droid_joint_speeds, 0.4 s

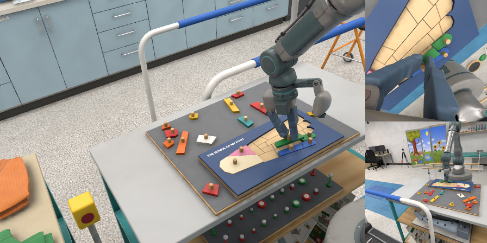R joints 3 15 124 -9 53 -117, 404 -53 866, -19 -11 -97, -85 -48 22, 10. Torso joints 54. Base. Camera -133 571 1508, 73 -36 -58, -51 -85 -11

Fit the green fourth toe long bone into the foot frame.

[-0.01, 0.03, -0.01, -0.01, 0.01, 0.01, 0.91, 0.000, 0.000, 0.000, 0.000]
